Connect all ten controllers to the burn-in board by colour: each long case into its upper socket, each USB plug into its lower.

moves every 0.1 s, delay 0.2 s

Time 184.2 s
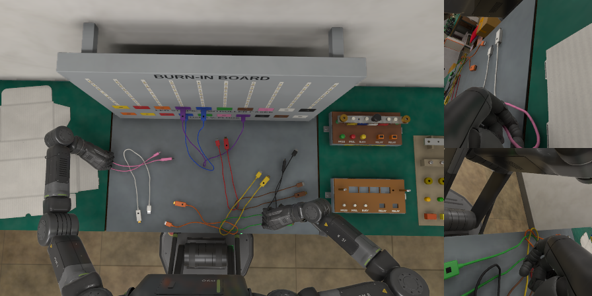C582 R552809228477593530421500439016t518525606i517569607m506543574r490540566l479539559e622723182 L396822277527594522437500577000t516458607i519449608m507455563r490457556l478458551e382757217

R512500529508519504500
R511501526508519503500
R510500525508519503500
R508500523508519502500
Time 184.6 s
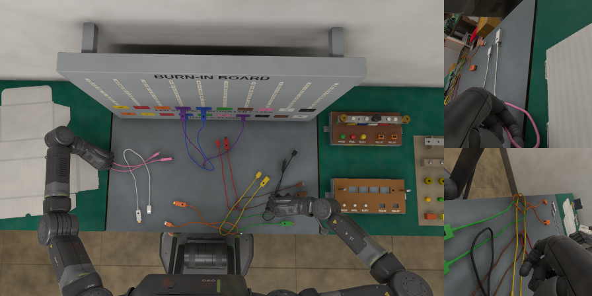C582 R557809240481588544408500461016t518525606i517569607m506543574r490540566l479539559e623721180 L396822277527594522437500577000t516458607i519449608m507455563r490457556l478458551e382757217

R508501523509519502500
R508501522509519501500
R508500522509519500500
R507500522509519500500
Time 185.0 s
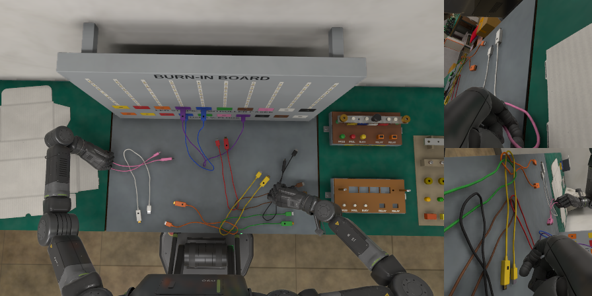C582 R560809250491582557401500485016t518525606i517569607m506543574r490540566l479539559e623720179 L396822277527594522437500577000t516458607i519449608m507455563r490457556l478458551e382757217

R507500523509519500500
R508501523509519499500
R508501524509519498500
R509502524509519498500
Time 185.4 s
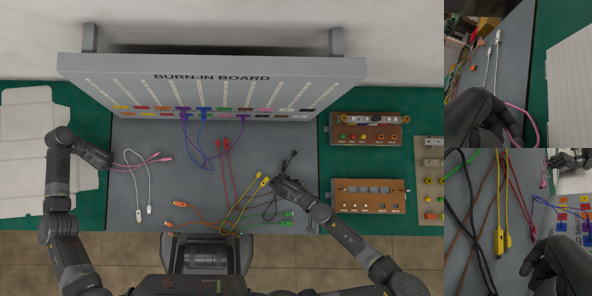C582 R565809261510574567401500515016t518525606i517569607m506543574r490540566l479539559e622724180 L396822277527594522437500577000t516458607i519449608m507455563r490457556l478458551e382757217

R510504525508519497500
R512506526508518497500
R513508527507518496500
R514509526507516497500
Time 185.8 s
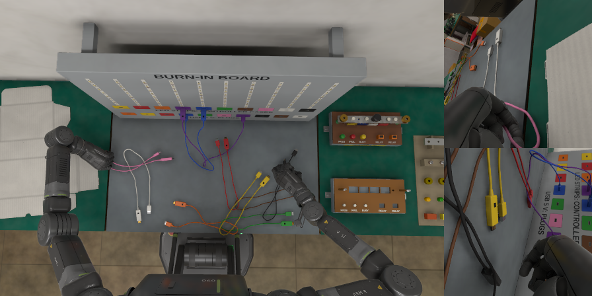C582 R569810269527567569407500536016t518525606i517569607m506543574r490540566l479539559e621728182 L396822277527594522437500577000t516458607i519449608m507455563r490457556l478458551e382757217

R514510525505513497500
R513510521504509498500
R511510517
R507507511
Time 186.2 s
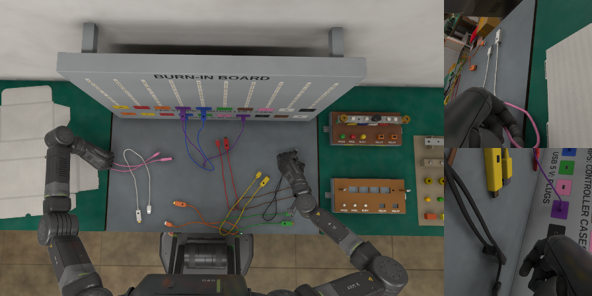C582 R576815281544559567417500555016t518525606i517569607m506543574r490540566l479539559e616739187 L396822277527594522437500577000t516458607i519449608m507455563r490457556l478458551e382757217

hold
hold
hold
hold
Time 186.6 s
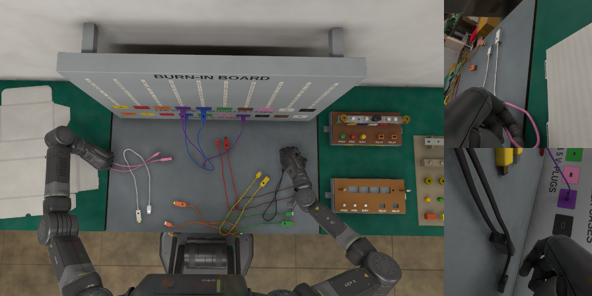C582 R578817284545559567417500556016t518525606i517569607m506543574r490540566l479539559e615741188 L396822277527594522437500577000t516458607i519449608m507455563r490457556l478458551e382757217

hold
hold
R500499499
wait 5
R500502500497500502500
R500505500494499504500t500503499i501497499m500500499r500500499
R501507500492499505500t500501500i500498500m499500500r499500500
R500507500492499505500t500503499i500497499m500500499r500500499
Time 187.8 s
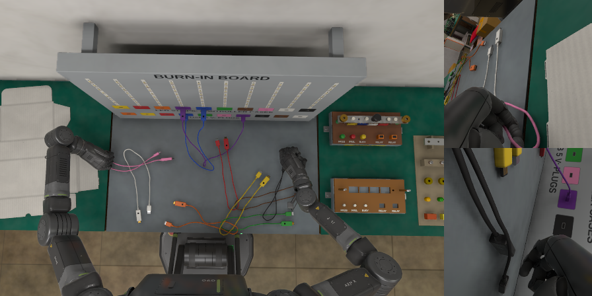C582 R577817284544561566417500556015t518525606i517569607m506543574r490540566l479539559e615741189 L396822277527594522437500578000t516458607i519449608m507455563r490457556l478458551e382757217

R500504500t500500501i500500501m500500501r500500501
hold
R500500499m500500501
hold
